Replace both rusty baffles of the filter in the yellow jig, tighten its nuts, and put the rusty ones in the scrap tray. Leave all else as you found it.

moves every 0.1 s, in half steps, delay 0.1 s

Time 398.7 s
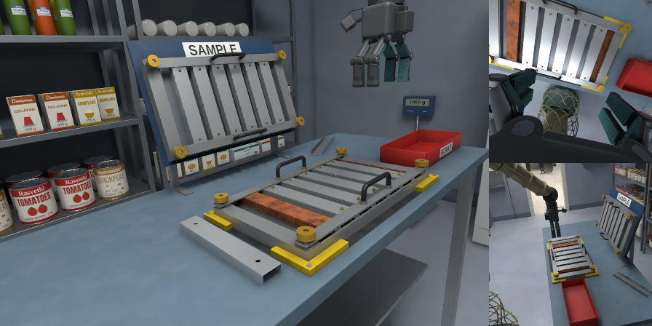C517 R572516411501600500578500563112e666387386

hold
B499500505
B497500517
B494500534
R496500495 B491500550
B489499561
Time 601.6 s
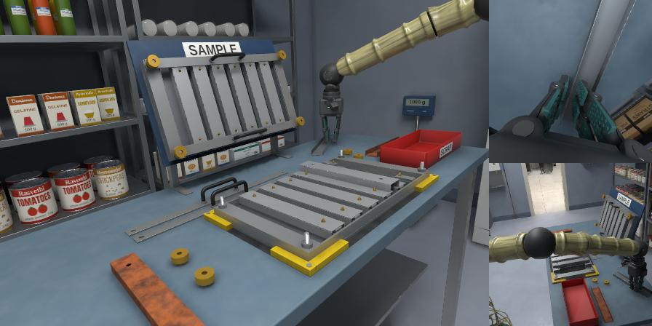C517 R580571536500600500409500542012e672471470

R499498498
hold
R499496498
R499494498
R499488498
R500482497
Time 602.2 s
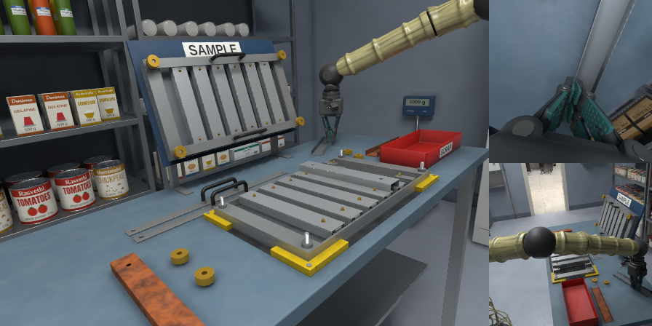C517 R580570536500600501409500542001e672470470

R502476496
R504470492498502501500e516490501
R507466483498506501500e523484501
R515466462500512500500e539472499
R524470438500516500500
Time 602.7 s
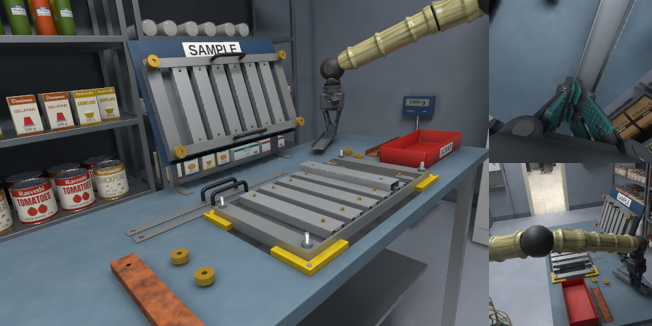C517 R581564533500600500410500545001e678466470

R534470414499524498500
R541472396497530500500
R543474388497532500500e580458492
R543476385497534500500e575466491
R540480385497536500500e565466488
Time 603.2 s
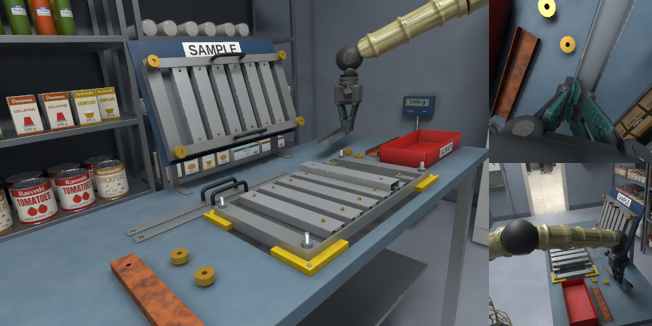C517 R591557509500600501424499565001e698454467

R537484384497538500500e557468486
R536490383497540500500e548470485
R534494379497544500500e538470485
R530496380497548500500e524466482
R523498378497552500500e510460480
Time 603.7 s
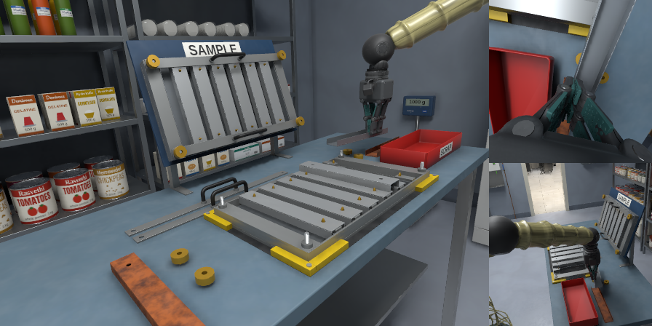C517 R601554478499600501454499589001e710444463

R516500378497556500500e494456477
R506498378497562500500e476448473
R491498381497570500500e452440468
R477500386497578500500e428434461
R454502398497586500500e400432454
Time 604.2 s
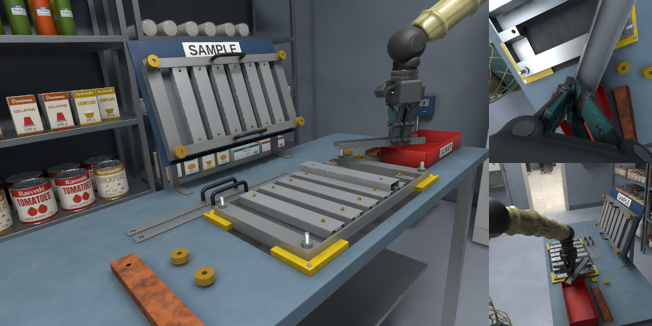C517 R602554446500600501510499600001e701429455

R434504415498588501500e381438448
R427514437498580501500e380458453
R431522459498566501500e393476461
R449528480498544501500e419494477
R468530493498524501500e447506489
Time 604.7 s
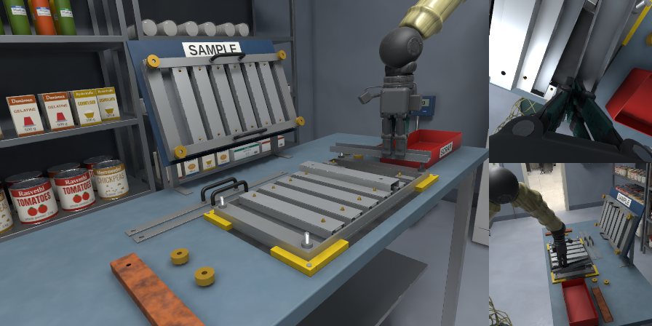C517 R587557429501600500571499570001e673419444

R486524498500510503500e470508497
R494514499501504502500e486504501
R499504498
hold
R500500500
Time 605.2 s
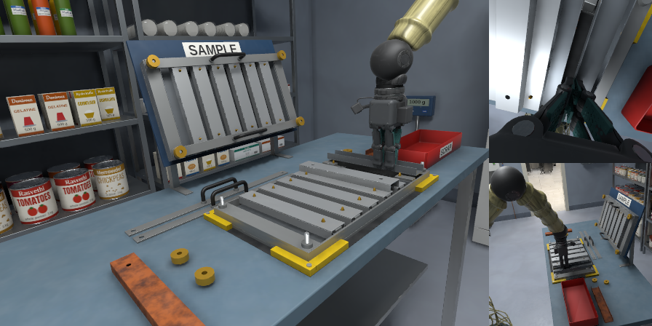C517 R584562428500600500576500565001e668420444

hold
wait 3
R500502500
R498506501
R500510500
R500510500
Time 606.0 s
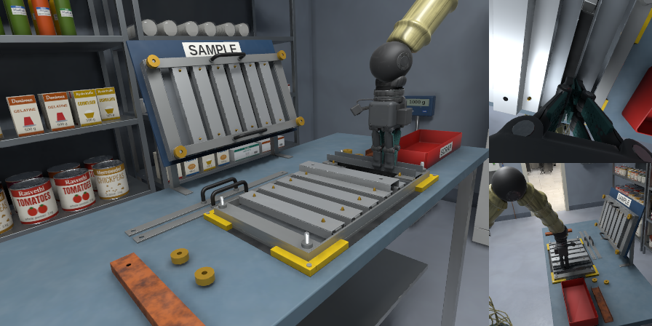C517 R584564428500600500576500565001e667421444

R502510499
R500510500
R499510498
R499510498
R502512499
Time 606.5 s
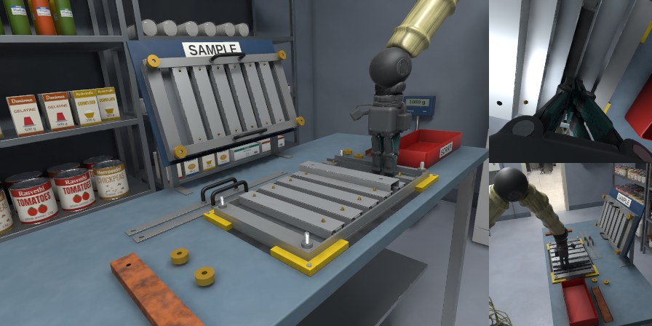C517 R584567428500600500576500565001e665422444

R502510499
R500510500
R500510500
R500510500
R500498500
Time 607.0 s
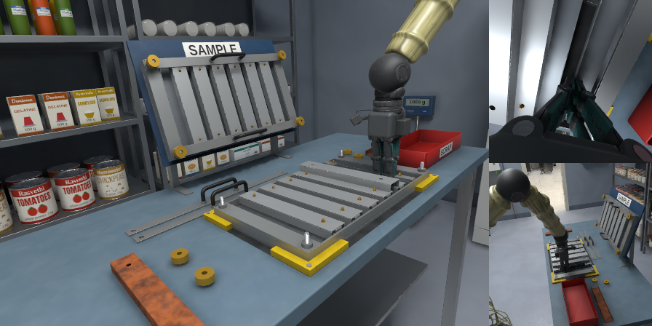C517 R584569428501600499576500565001e664423444

hold
hold
hold
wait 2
R499500498500500500510
hold
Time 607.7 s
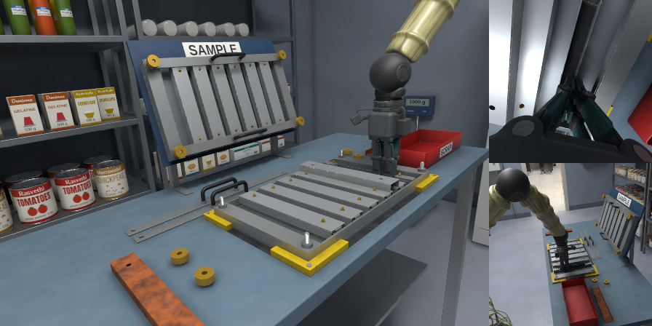C517 R584569429500600500576500565001e663422444

R499498498500500500506
R502494499
R502488499
R499474498
R494462495
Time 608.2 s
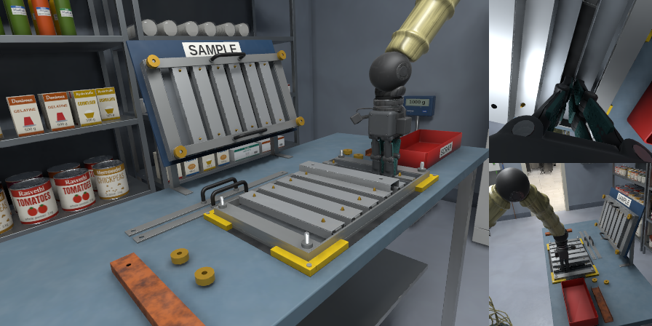C517 R584567428500600500576500565006e665421443

R482454486e510484490
R468452476500500500540e498484487
R450452465e476484478
R436456455e459486470
R433462452e453490469
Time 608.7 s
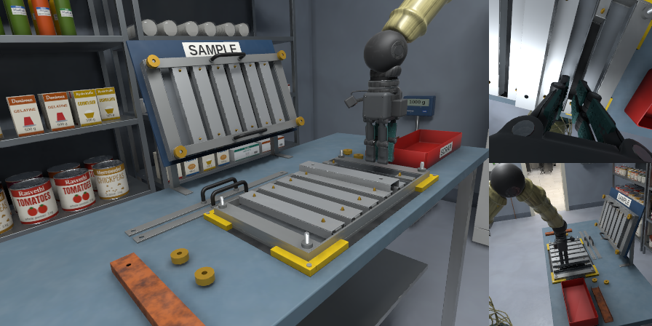C517 R575555423500600500576500565040e662416438

R440470454e456492473
R455478466e467496482
R470486479e479498488
R486494491e491500494
R496498495e497500500
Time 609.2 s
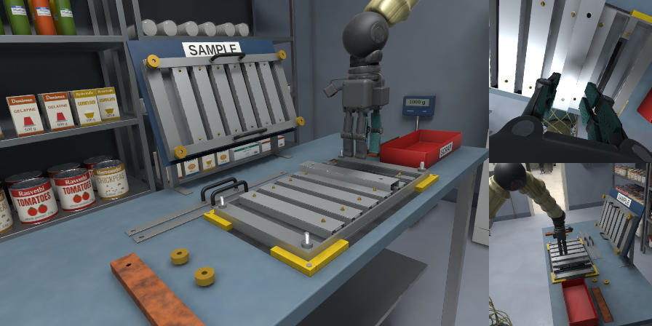C517 R563549414500600500576500565046e654415433

Re501500502
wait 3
R500500500
hold
R498500501
hold
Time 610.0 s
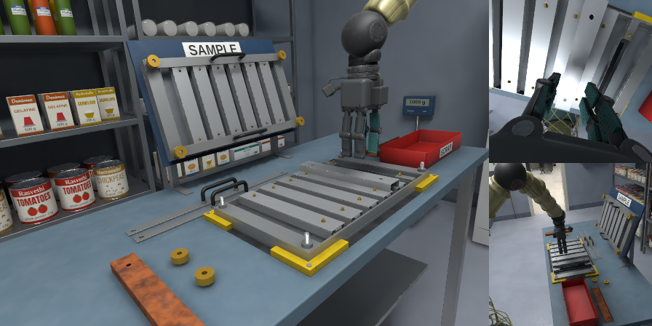C517 R563549413500600500576500565046e654415433

R500500500
hold
R502502499
R500508500
R499516498
R499528498e484512502
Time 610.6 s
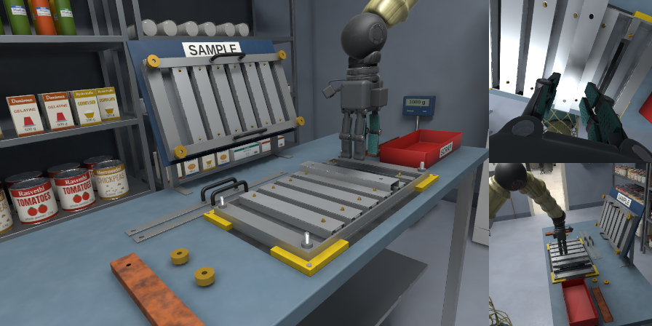C517 R563551414500600500576500565046e653416433

R500538500e480516502
R500546500e475518503
R502544499e475518503
R500536500e478514501
R502526499e483510500
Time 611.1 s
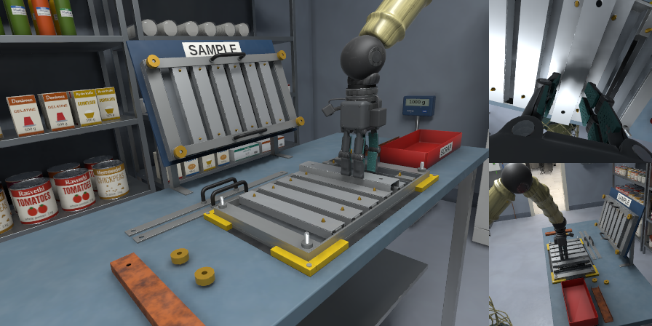C517 R563561414500600500576500565047e647420434

R499518498e490508500
R499510498e494504499
Re497502500
hold
hold
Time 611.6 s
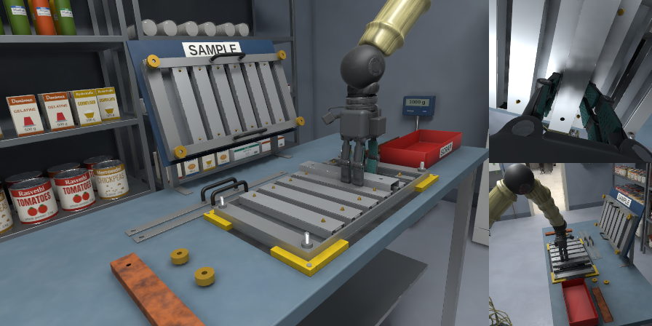C517 R563564414500600500576500565047e645421434

R500500500500500500487
hold
hold
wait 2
R502496499
R502492499500500500490
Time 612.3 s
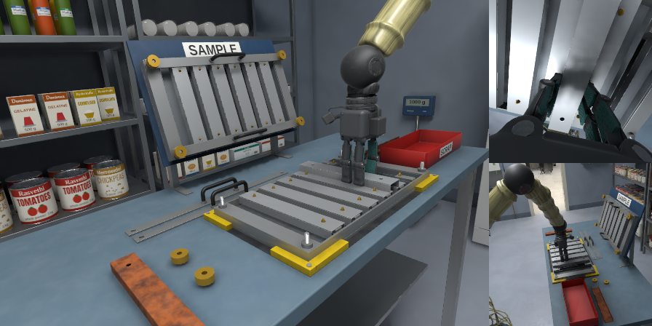C517 R563564414500600500576500565040e646421434

R500484500
R500478500
R505472504e521490502
R513472508e529488506
R530478525e542490514
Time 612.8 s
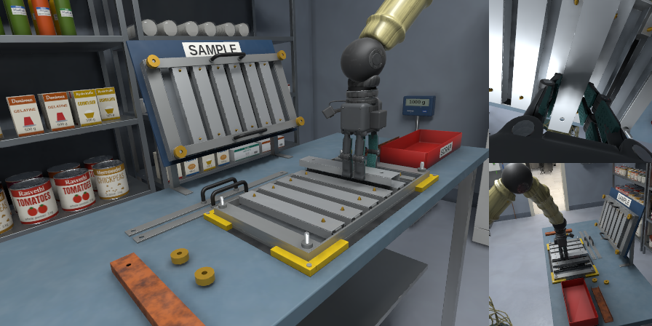C517 R564559414500600500576500565040e650419435

R549488541e556494524
R562500552e563500529
R563512553e558504530
R549520541502500499500e538508522
R531524527e517508513
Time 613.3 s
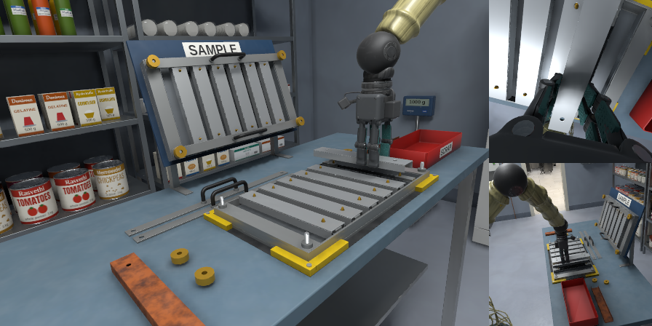C517 R577559426500600499576501565040e665419442

R514520512e501506504
R504514502e494504502
hold
hold
hold
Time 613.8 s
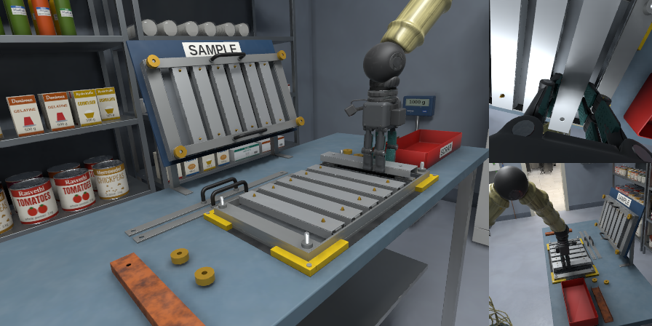C517 R580563428500600500576500565040e664420443

R500500500501500502500
R500504500
R500506500
R499508498
R499510498
R499510498
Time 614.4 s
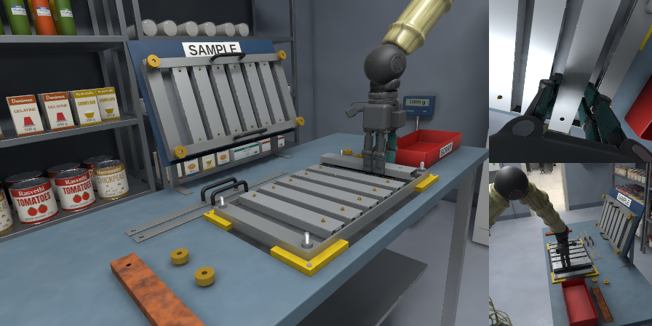C517 R580565428500600500576500565040e663421442

R500510500
R500510500
R500510500
R500510500
R502510499
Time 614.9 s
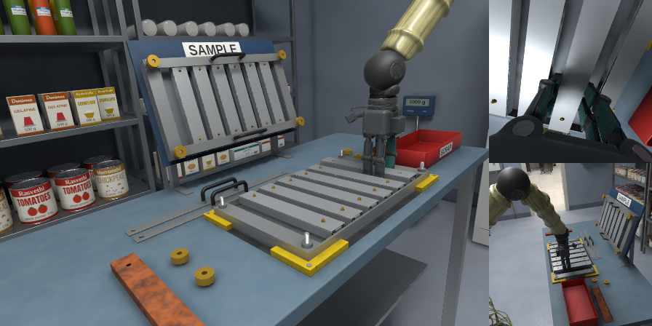C517 R580568429500600500576500565040e661422443

R502510499
R500512500
R500498500
hold
hold
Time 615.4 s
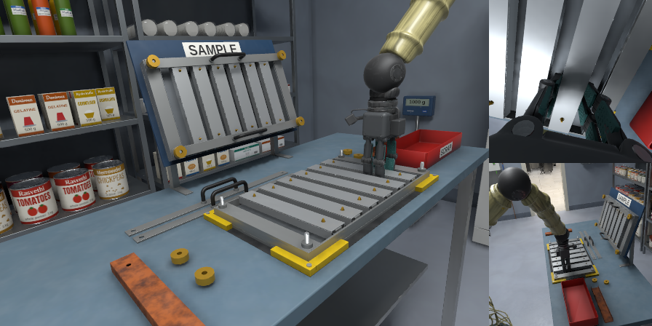C517 R580568429500600500576500565040e661422442

hold
hold
hold
R499500498500500500510
R499500498500500500508
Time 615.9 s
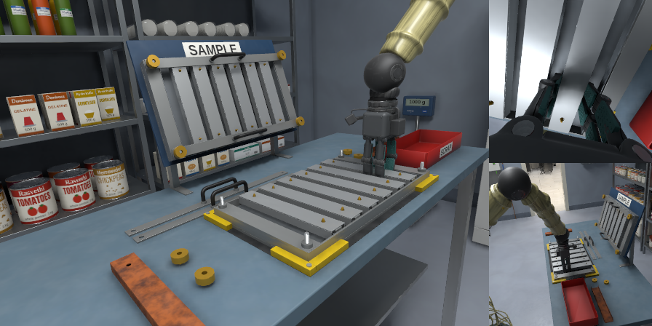C517 R580569428500600500576500565040e660422442

hold
hold
R502496499
R502488499
R496476498500498500500
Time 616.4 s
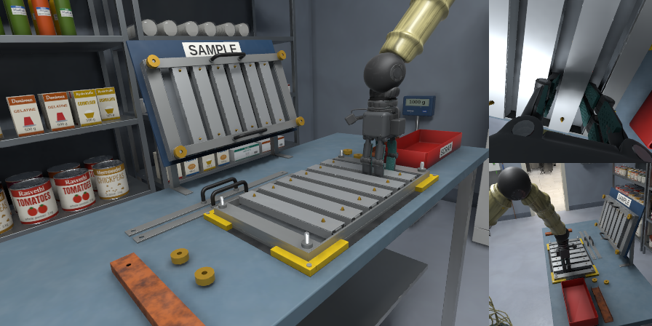C517 R580568428500600500576500565048e661421442

R486464498501494502500
R468460496503484500500
R443462492504472502500e486504498
R416472489507460503481e464516499
R392480487508448504500e439524494
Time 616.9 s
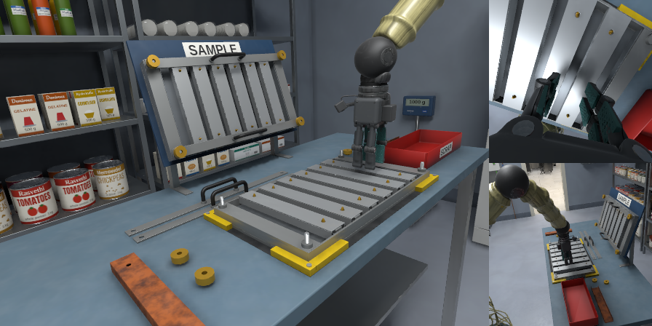C517 R568558427498600503562499579048e659421441

R380488483510442503500e426530489
R376490481512440503500e421534486
R374490482512438503500
R373488485512438503500
R373490485514438502500e421540476
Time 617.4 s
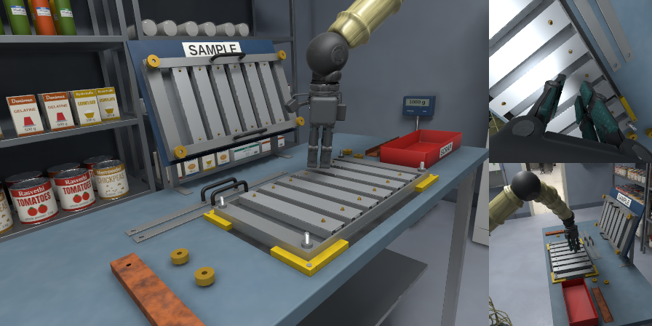C517 R536555423493599510510491599029e637430437

R374490482514440502500e422544474
R374490482514440499500e422546470
R375490484516440498500e420546464
R381492485517442500500e426546462
R392492487514448499500
